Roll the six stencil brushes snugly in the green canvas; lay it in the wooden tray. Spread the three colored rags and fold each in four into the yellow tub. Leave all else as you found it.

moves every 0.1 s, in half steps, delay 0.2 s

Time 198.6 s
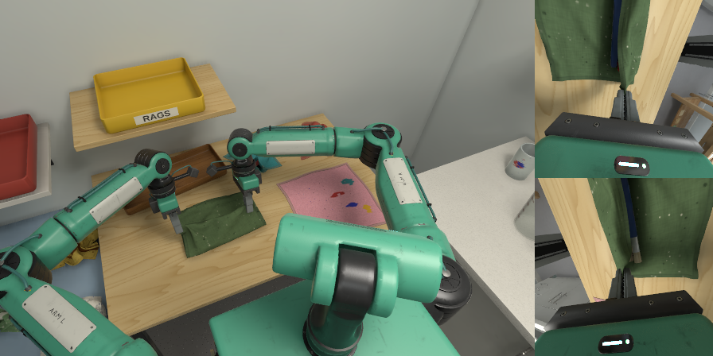C548 R489714411509593464464536586003e578657422 L440710391519593467535462414002e382656328

R500516508477500489500e470524495 L496522508478500491500
R500516504477500489500e464518496 L498522508478500491500
R500516502478500491500 L498524506478500491500
R500516502482500491500 L500524502480500493500e525516529
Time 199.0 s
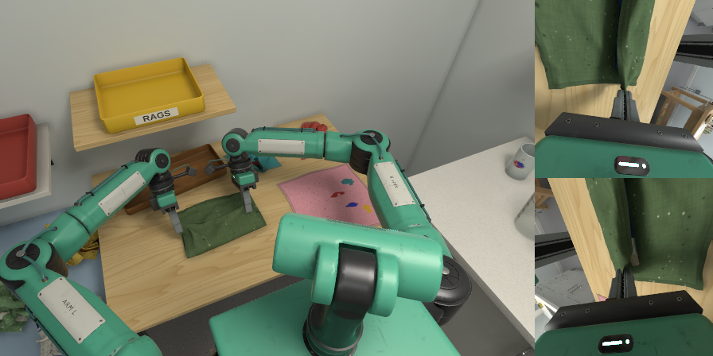C548 R489717413516585449467553578003e572662422 L439714394526584453532446422002e386660334

R502514500484500493500 L500520500484500495500e523500527
R502512496486500495500 L502516498488500495500e519500521
R502508498490500496500 L502510498492500496500
L502504498496500498500
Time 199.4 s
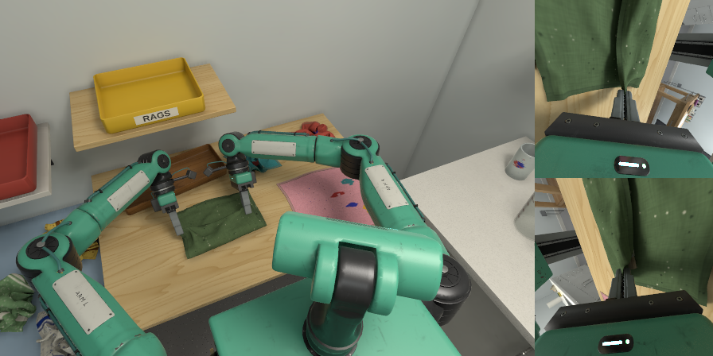C548 R488721413521576438471565570003e566666421 L439720395530575441529434431002e391663339

hold
hold
hold
R502494502502502500510 L500494500502500502510
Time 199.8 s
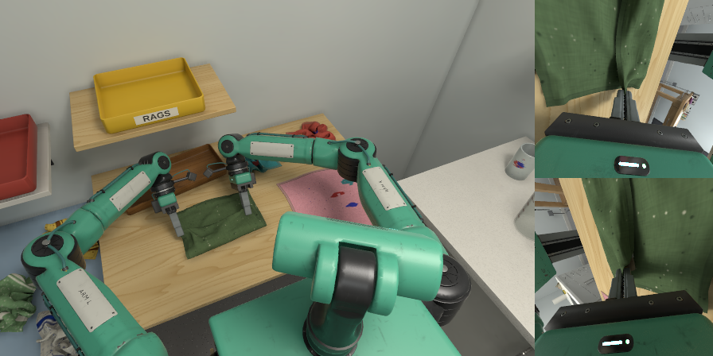C548 R488722413522573435472568568003e565668420 L439721395531573439528432433002e392664341

R500490506504502502500 L498490504504502502500
R499488512510500504500 L498488508510502504500
R497488516514500505500 L499490512514500507500
R497490516516500507500 L499492512516500507500
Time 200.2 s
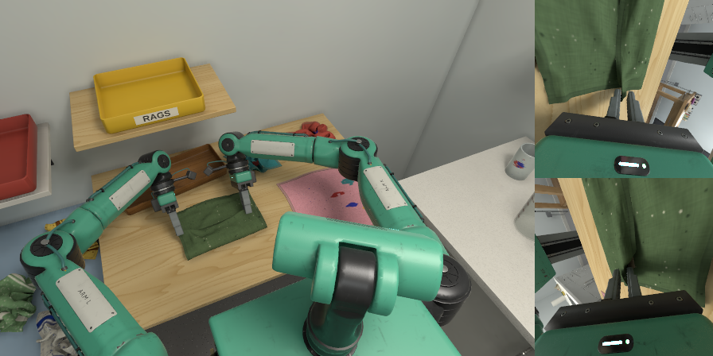C548 R488720415521575437472566569013e565667420 L439720396530575441528434431012e392663341

R497492516516500507500 L499494514516500507500
R497496516514500505500 L499496512514500505500
R499498512508500504500 L500498508510500504500
R500500504504500502500
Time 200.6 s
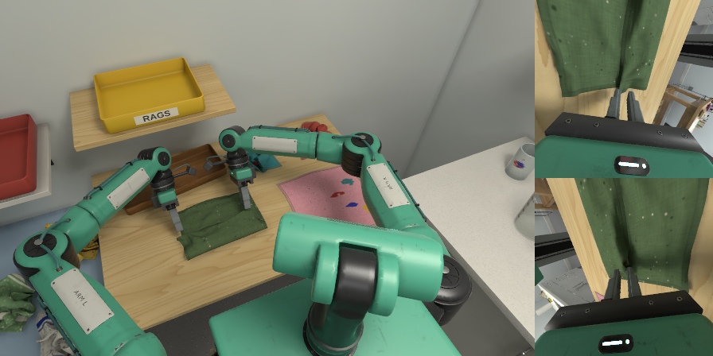C548 R487719418517583446469556577013e567664421 L438719399526583450532444423012e391661340

R502498500502500502500
hold
hold
hold
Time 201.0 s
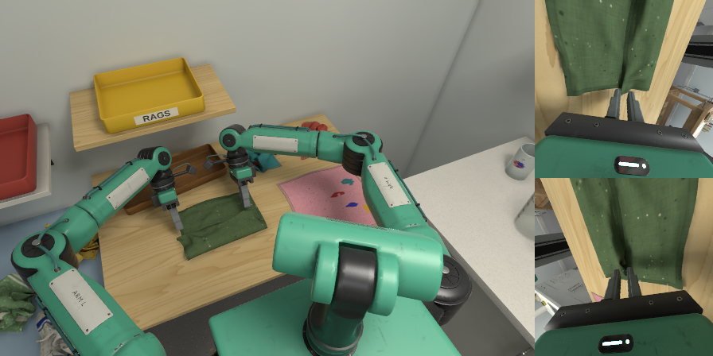C548 R487719420516584449468553578013e567663421 L438719400525584453532447422012e391660339

hold
L500498498
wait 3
R502500500508500504517 L502500500508500504517
R502502504516500505500 L504500502516500507500
R502502508522500509500 L504500508523500511500e492486492
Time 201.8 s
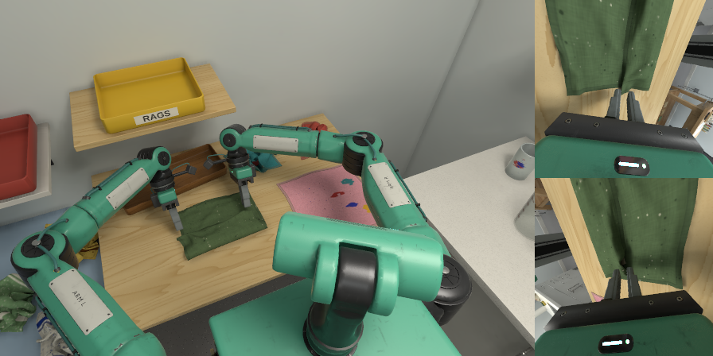C548 R487719420515585449468553579015e567663421 L438719400525585453532447421013e390660339

R501502514529498511500 L503502514527500515500e494480492
R501504522531498511500 L501504518529500515500
R499506526531500511500 L499504524531500514500
R497506530531500511500e516482501 L497506528531500514500
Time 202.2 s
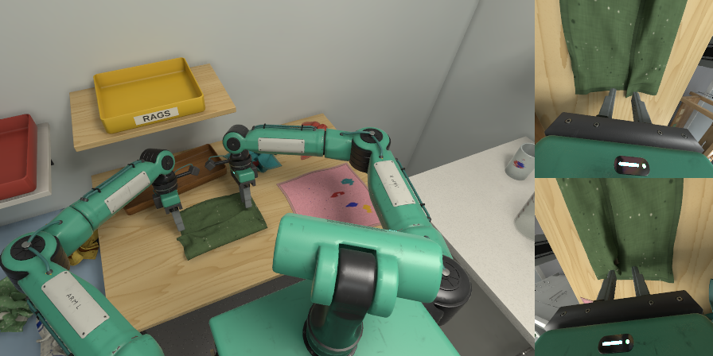C548 R487720422510593466464535586030e572661422 L438720402517594469536465414029e388657336

R496508536533500510500 L496506532529502517500
R494508540530500509500 L494506538527502517500
R494506542528500507500 L494508540525500515500
R494506536522500507500 L494506534521500511500
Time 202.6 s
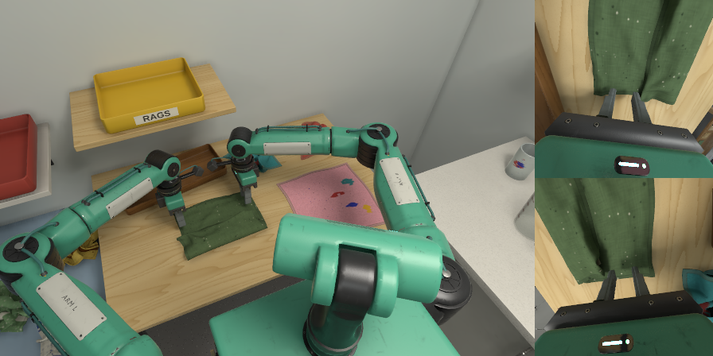C548 R486722430503599488462512592030e576657422 L437721409506599490538489408029e387655334

R495504526514498505500 L495502524514500507500
R499500514508498502500 L499500512
hold
hold
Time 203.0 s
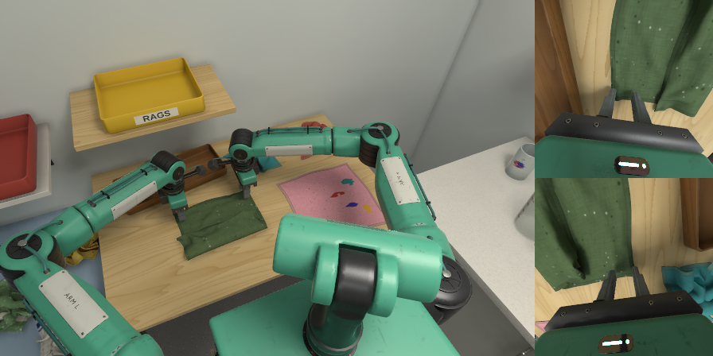C548 R485724437499600502462497592030e577656422 L436723416498600503538503408029e388654335

hold
R498504508498502500500 L494502508
R495512516 L491508516498500498500
R495520514496500500500 L493518512496500498500e513506515
R498520506496500498500e486510499 L496522504496500498500
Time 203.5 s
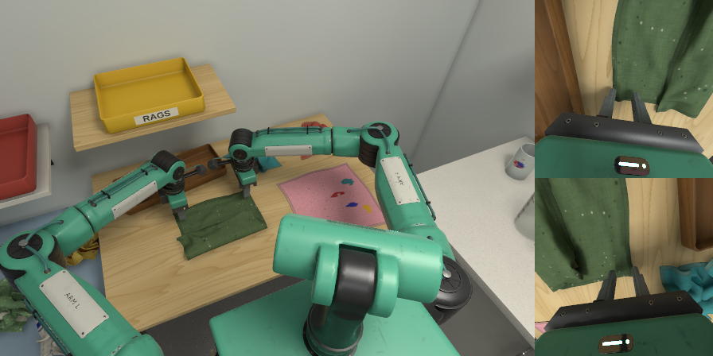C548 R484724438499600503462497592030e576656422 L435723417498600503538503408029e388655336

R502512500 L500512500
R500500496500500500500
R502500496
hold
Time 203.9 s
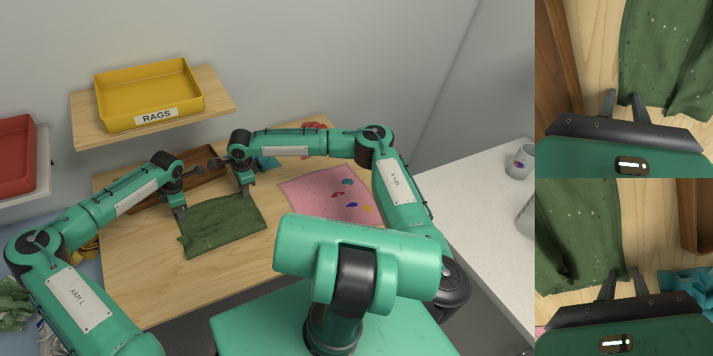C548 R483728441500600500462500593030e574658422 L434727419500600500538500408029e390655338

hold
hold
L502500498
R502502498 L502502498
R502504498 L502504498
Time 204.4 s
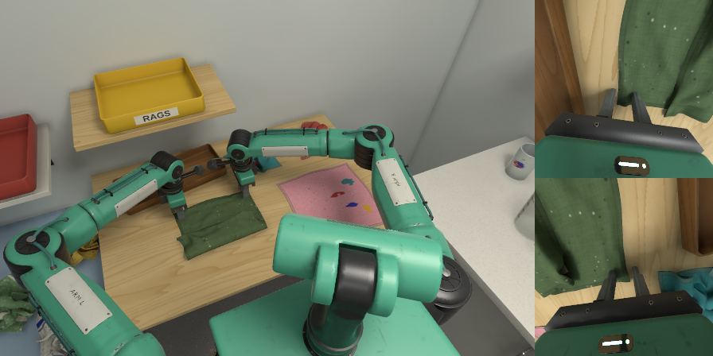C548 R483728440500600500462500593030e574658422 L434727419500600501538501408029e390655338

R502504498 L502504498
R502506500
L502506498
hold
hold
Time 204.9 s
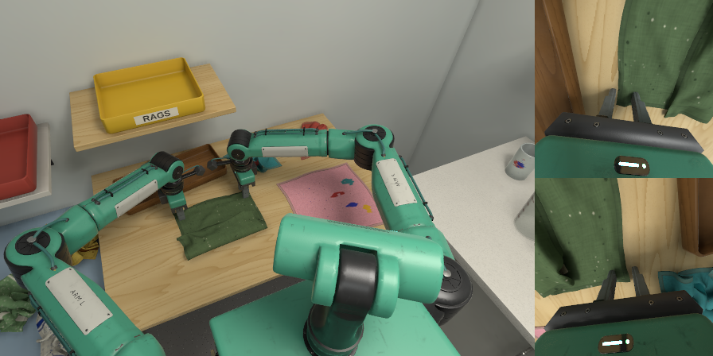C548 R483728440500600500462500593030e574658422 L434727419500600501538501408029e390656338

R502506498500500500497 L502504498500500500497
R502504496
R502504496500500500497 L502504496500500500497
R504504496
R504504496500500502497 L502504496500500500497
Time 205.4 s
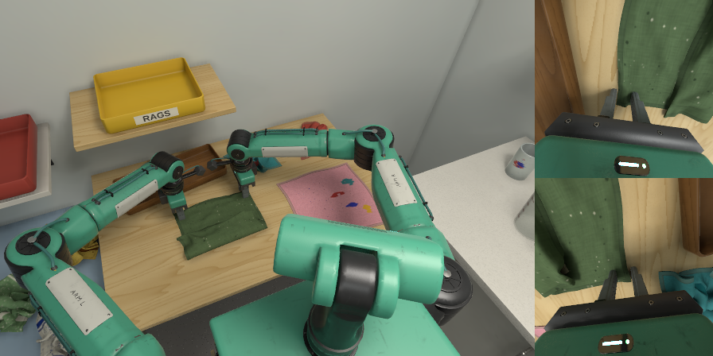C548 R483728440500600500462500593024e574658422 L434727419500600500538500408023e390656338

L504504494
R502504496502500500497 L502504494500500500497
L502504494
R502504496500500500497 L502504496500500500497
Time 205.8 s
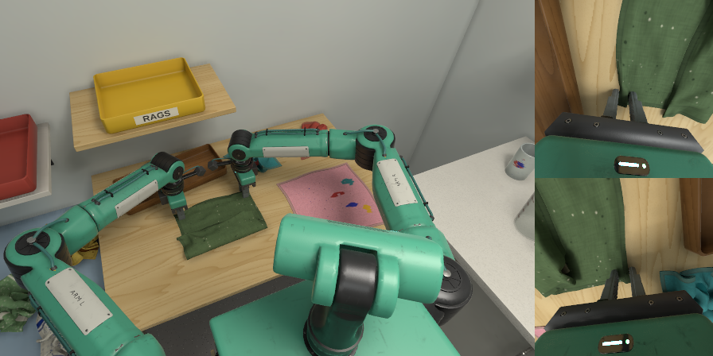C548 R484728439499600500462500593018e575659422 L435727418500600500538500408017e390656338

R504504494 L502504494
R504504494500500500497 L502504494500500500497
L504504494
R502504496500500500497 L504504496500500500497
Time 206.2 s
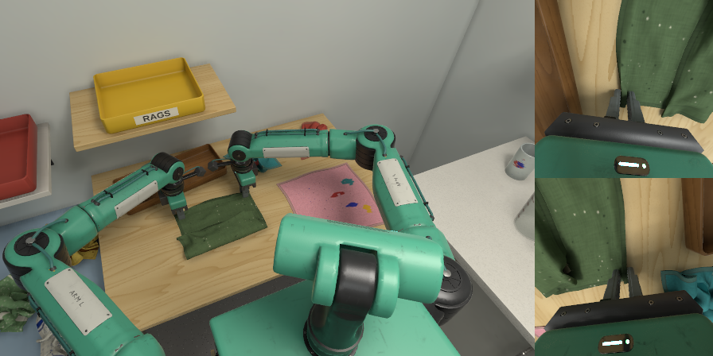C548 R484728439500600500462500593012e575658422 L435727417500600500538500408011e389656338

R502504494 L504504494
R504504494500500500497
L502504494
R502504496 L502504494
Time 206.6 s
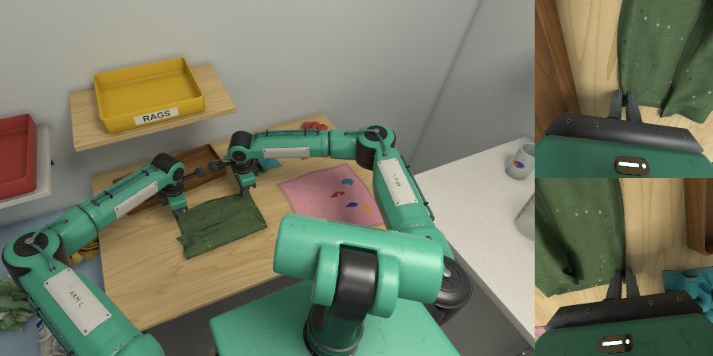C548 R484728438500600500463500593007e575658422 L435727417500600500539500408008e389656337

R502504494 L504504494
hold
hold
L502504496
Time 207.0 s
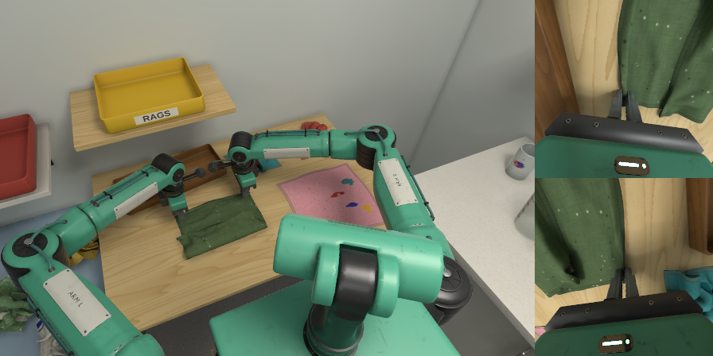C548 R484728438500600500463500593007e575658422 L435727416500600500539500408008e389656337

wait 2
R504494496506498502497 L502494494506500502497
R508482492512498505500 L502482492512502505497
R509470486518498509497 L505470486518502507497
R511464479523498511500 L509464478522500509497
R514468469525500511500 L512468469525500511500
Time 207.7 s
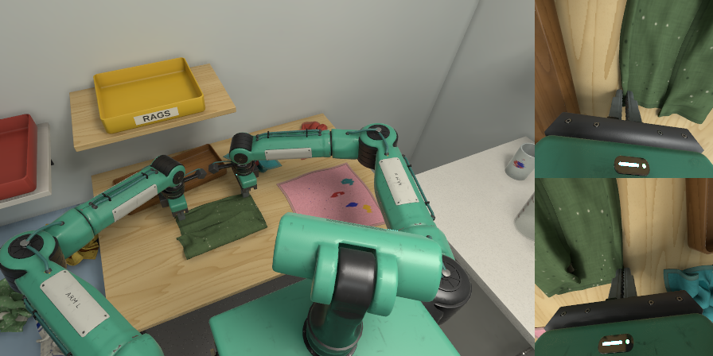C548 R485727437498600504462496592002e577657422 L435726416498600504538505408007e387655335

R516474463522500509500 L516474463522500509500
R516482461520500507500 L516482461520500507500
R516488461518500507500e518486499 L516488459516500507500e489490479
R518492461516500507500e518490499 L518492459514500507500e491490482
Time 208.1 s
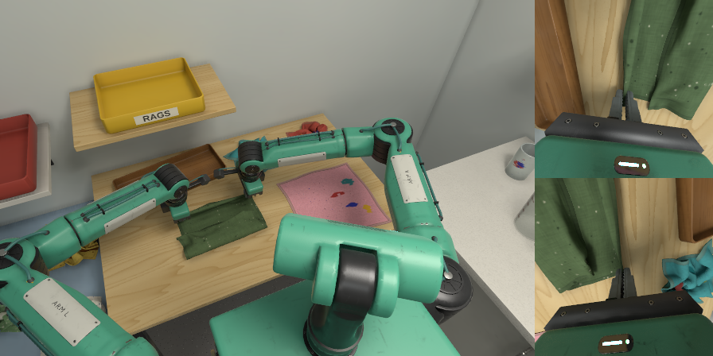C548 R488720431491597521462477590002e585652422 L438720410491597522537523410006e383651328

R518494459512500505500e514496499 L518494459514500505500
R518496457512500505500e510498500 L518496457512500505500
R518496457512500505500e504496498 L518496457510500505500
R518498457510500504500 L518498457508500504500
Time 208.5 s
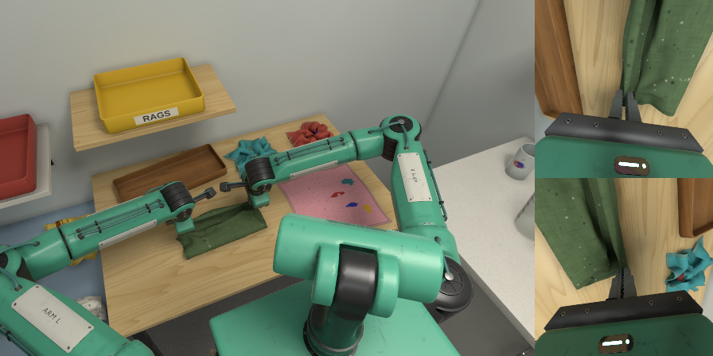C548 R491719423486593533464464586002e589650422 L441718401487593534536536414006e379649323

R518498459508500502500 L518498459508500504500
R518498459506500504500 L518498459508500504500
R518498459506500504500 L518498457506500504500
R516498461506500502500 L516498461506500502500
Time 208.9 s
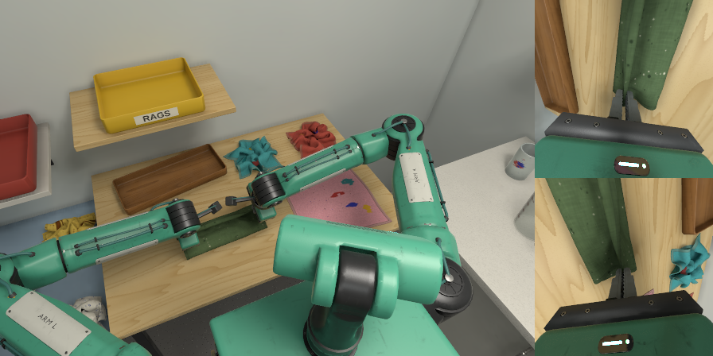C548 R495718414483590540465456583002e590649421 L445717393484590540534544417006e378650320

R514498463508500502500 L514498465506500502500
R513498471506500502500 L513498471504500502500e502496502
R509498482504500502500 L509498480502500502500
R505498490 L505498490
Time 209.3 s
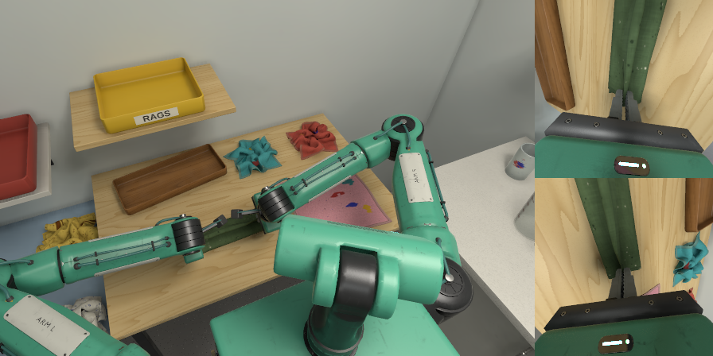C548 R498718406481587545466452581002e590650421 L448717384482587545533549419006e377651318

hold
L502498498
hold
hold
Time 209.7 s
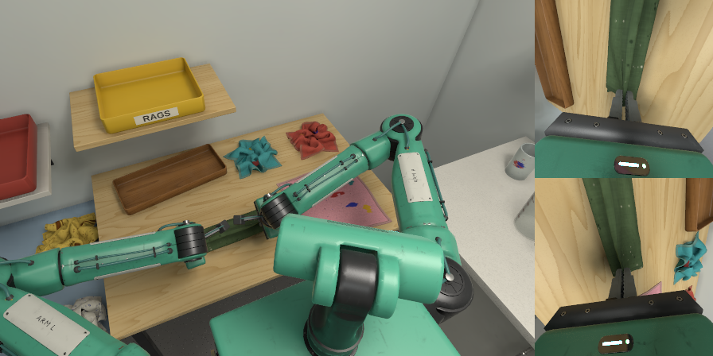C548 R499718404481587546466450580002e589650421 L449717382481587546533550420006e377650318

R502494500 L502494500
R500490502498500500500 L500488502498500500500
R498484504496502498500 L500484504
R498480504494502498500 L500480504496500498500
R496480506494500498500 L498480506494500498500
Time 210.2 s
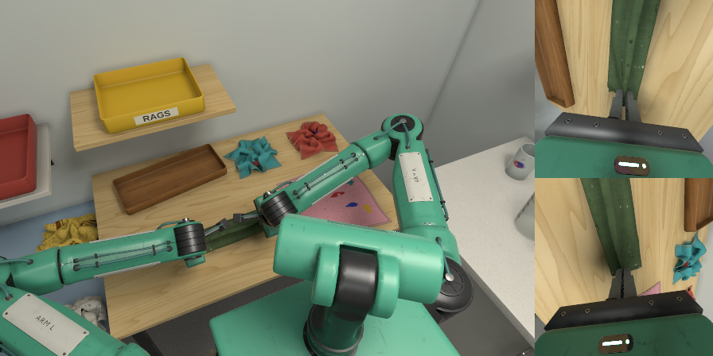C548 R499717404481587545466451580002e590649421 L449716382481587545533549419006e377649318

R496482508496500498500 L496480508494498498500
R496484510494500498500 L496484510494500498500
R496484510494500498500 L495484512494500496500
R495484512494500498500 L495484512494500496500
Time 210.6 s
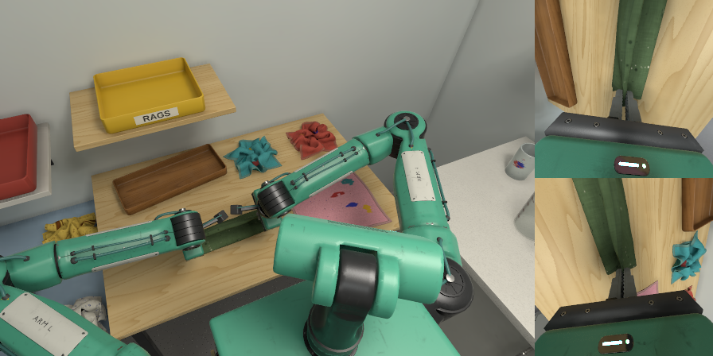C548 R498713406483589541466455583002e590647421 L448712384482589541534545417006e377647318

R495484514492500496500 L495484512494500496500
R495486514492500496500 L497486514492500496500
R495488514492500496500e502490500 L495488514492500496500
R495490516492500496500 L493490516490500496500
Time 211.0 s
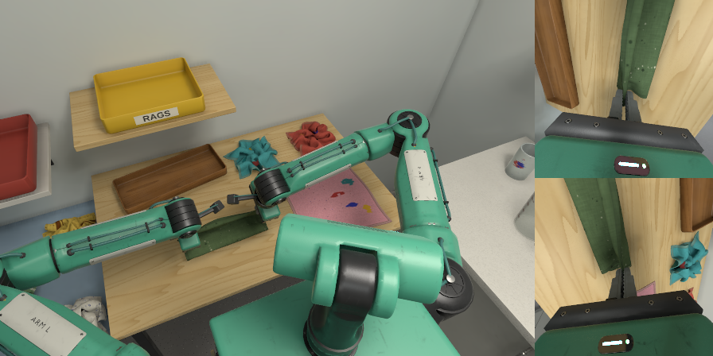C548 R497710409485592536465461585002e591645421 L447709387485592537535540415006e377645318

R493490518490500496500 L493490518490500496500
R493490516490500496500 L495490516490500496500
R497490512490500496500 L496490510490500496500
R500486502492500496500 L500486502492500496500
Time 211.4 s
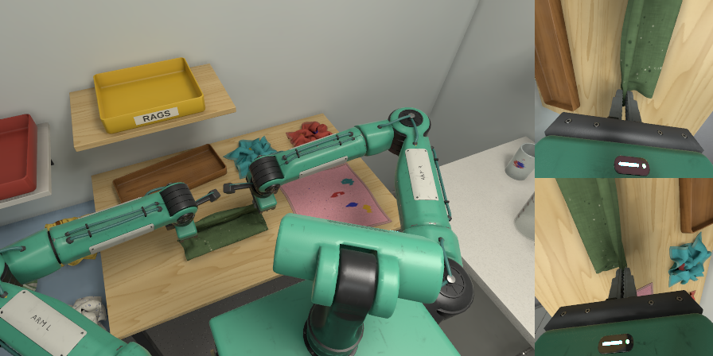C548 R495708413487595529464468588002e591644421 L445707391488595530536532412006e378644319

R504482494494500496500 L504482494494500496500
R505480488496500498500 L505480488496500498500
R507482486498500498500 L505482486
R507484486 L507484486498500500500
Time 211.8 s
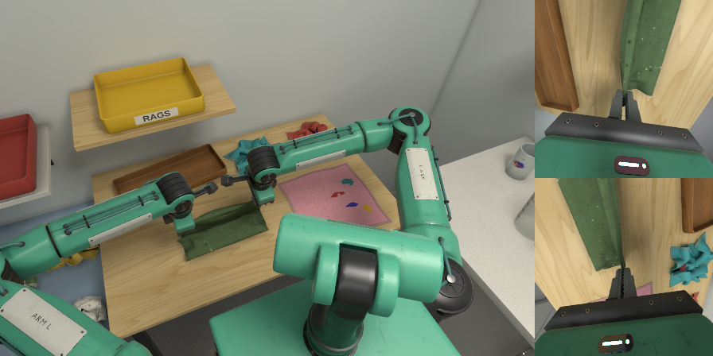C548 R495705413490597523463474589002e591643421 L445704392490597524537526411006e379643320

R507486484498500500500 L507484486
R507486484 L507486486
R507488486 L505488486
R505490490 L505490488e500490496
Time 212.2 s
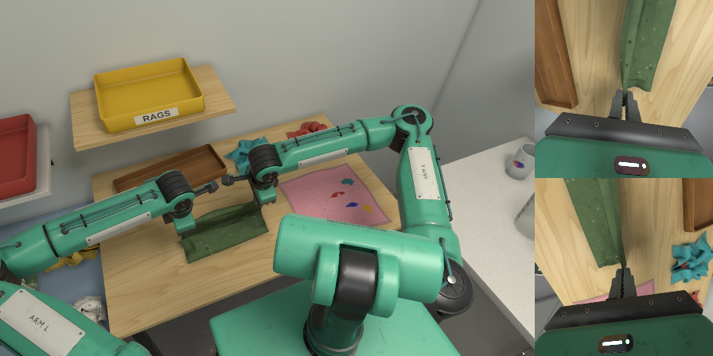C548 R496702410490597522463476590002e592641420 L446701389490597523537525410006e379641319

R504492492 L504492492
hold
L502498496
hold
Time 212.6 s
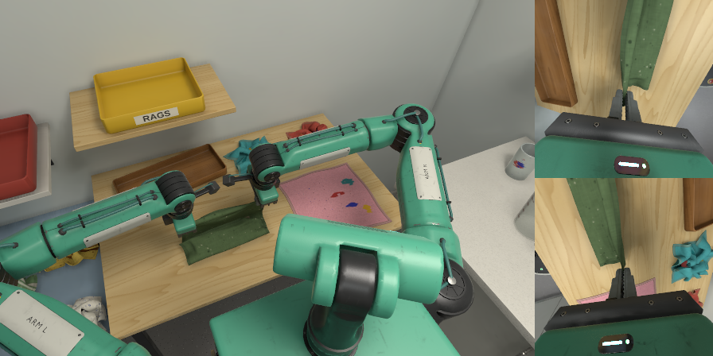C548 R497700409490597522463476590002e592641420 L447699387490597523537525410006e379639318

hold
hold
hold
hold
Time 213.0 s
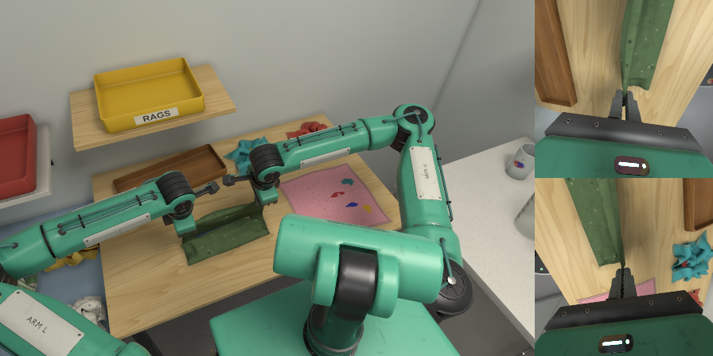C548 R497700409490597522463476590002e592641420 L447699387490597523537525410006e379639318

R502498498
R500498502 L500498504
R497500512 L497500512
R491502522 L491502520500498500500
R488504531e488500501 L488506531
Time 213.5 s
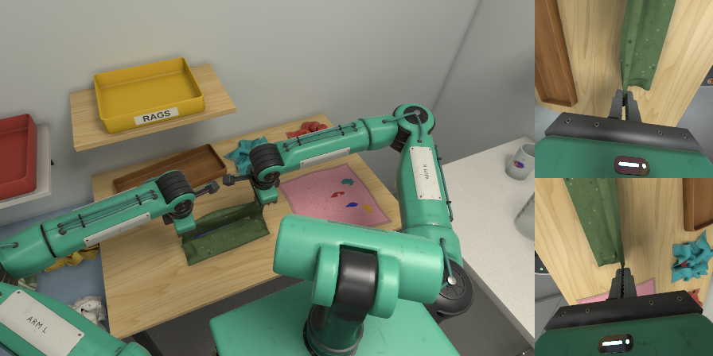C548 R497700409490597522463476590002e592641420 L447699387490597523537525410006e379639318

R486506533502500498500 L486508535
R486508535 L486508535
R488512533 L486510533
R488516533 L486514533
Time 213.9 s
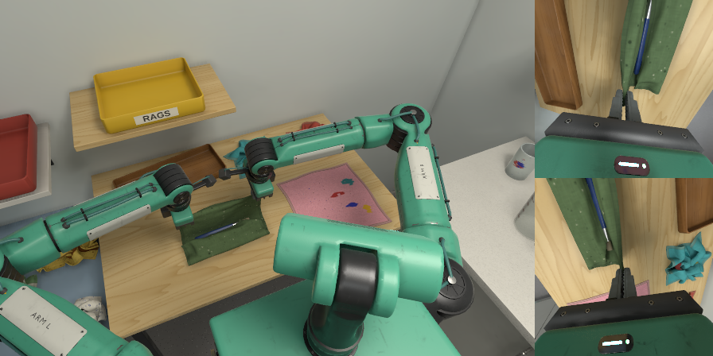C548 R494702416491597523463476590002e590641420 L444701394490597522538524411006e380640320

R488518531 L488518531500500498500
R489520531498500500500 L489520529
R489522529 L489522527498500500500
R491524526496500498500 L489524527496500500500
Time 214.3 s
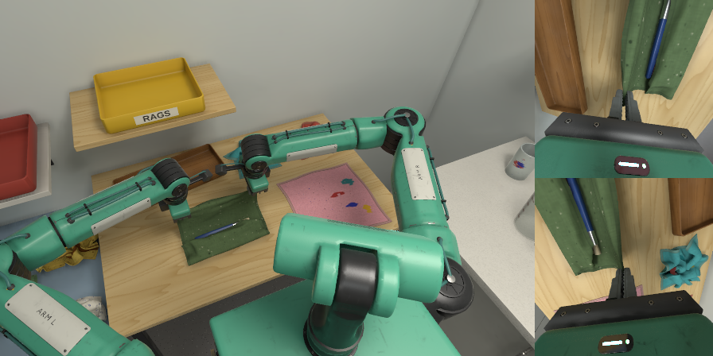C548 R491705424491597522463476590002e588643421 L441705402491597522538524411006e380643323

R491528524496500498500 L489526527496500498500e509512518
R491530522496500498500 L491530522496500498500e511512519
R493530520494500498500 L493532520494500498500
R493530518492500496500 L493532518492500496500
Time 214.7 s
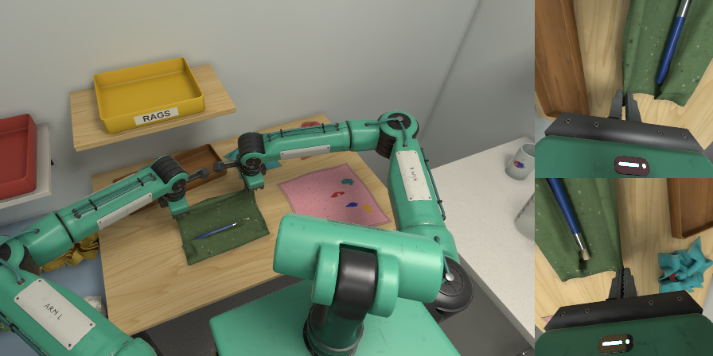C548 R488712430492598519462479590002e585647421 L438711408492598519538521410006e382646326

R493532516492500496500 L493532516492500496500
R495536514490500496500e480516501 L493534514492500496500
R497534512490500496500e478520501 L495534512490500495500
R496532510490500495500e476526501 L496532510488500495500
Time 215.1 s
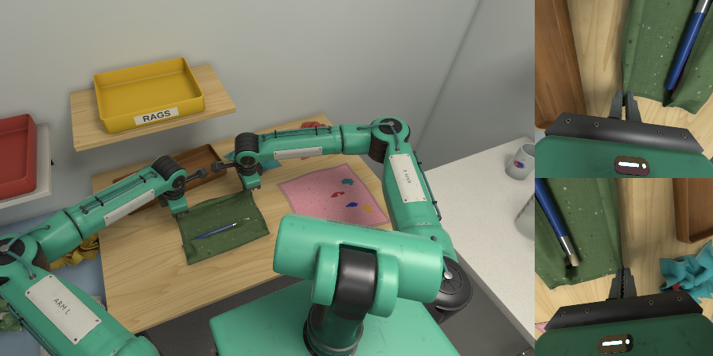C548 R486719434495599513462486591002e582652422 L436718412494599513538514409007e384650330

R498528508490500495500e480522499 L498526508490500496500
R500520506492500496500 L498520504492500496500
R500512502 L500512500
R500502498498500500500
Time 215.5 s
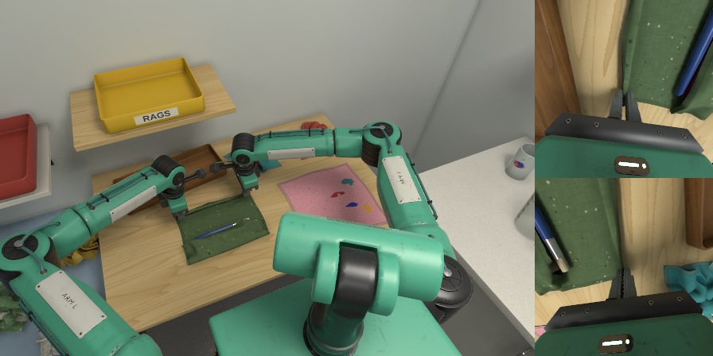C548 R486726436498600505461495592002e578656422 L435726415498600505539505408007e387653334

L502500498
hold
hold
R502498498500500500520 L500498498500500500515
hold
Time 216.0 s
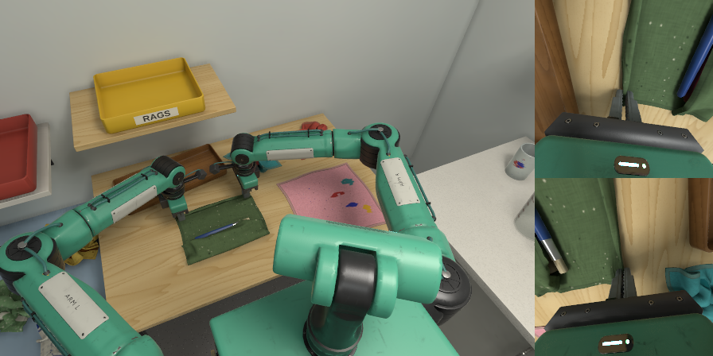C548 R485727437499600503461496592002e577657422 L435726415499600504538504408007e387655335

hold
hold
R502496498 L502496498
R502484496496500498500 L502484496496500498500
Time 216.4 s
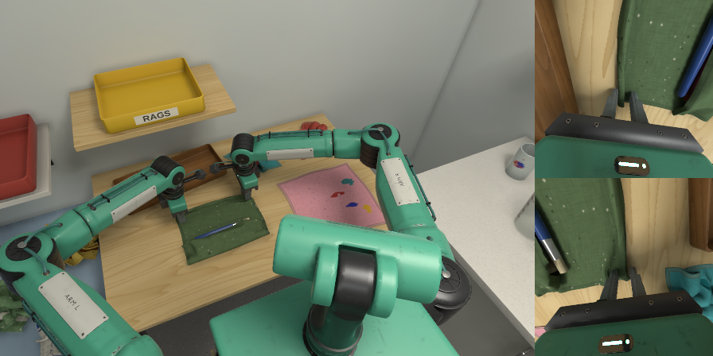C548 R485727437499600503461496592022e578657422 L435726415499600503538504408022e387655335

R504472492492502496500 L504472492492500498500
R507470484490502496500 L507470486488500497500
R509476480490500496500 L509478480488500497500e506488508
R505484488494500496500 L507486486
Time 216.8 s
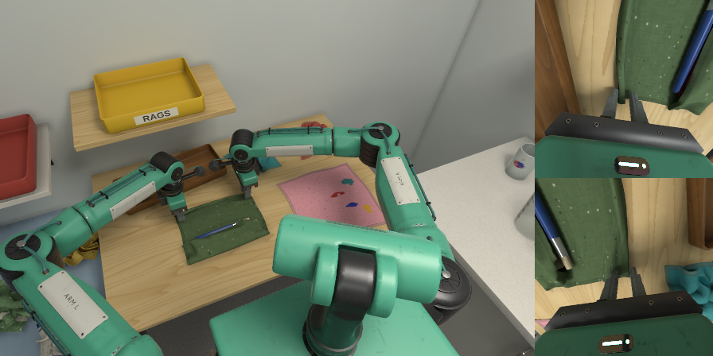C548 R486723435500600499462501593022e577656422 L436723414500600499539499408022e387654335

R502494496498500498500 L504494494498500498500
R502500498
hold
R502498496498500500503 L502498496500500500503
